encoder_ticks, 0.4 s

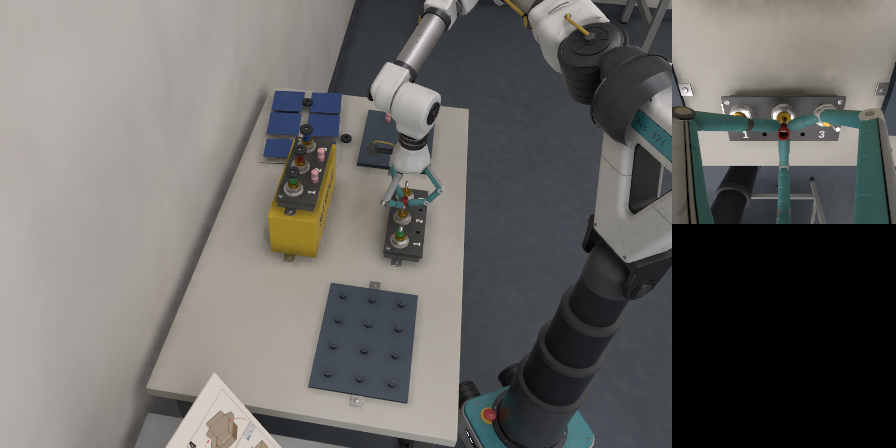R joints 60 97 -91 128 -107 64 5, 246 -384 58, 0 0 -100, -87 -50 0, 11, tips 0 -12 166, 10 6 167, -11 6 167. Torso joints 478. Base. Camera 743 461 1063, -25 -63 -74, -94 35 2
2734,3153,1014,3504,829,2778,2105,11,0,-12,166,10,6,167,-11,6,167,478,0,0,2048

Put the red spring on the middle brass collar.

2710,3125,993,3479,796,2742,2122,0,0,-10,165,6,3,165,-7,4,165,478,0,0,2048
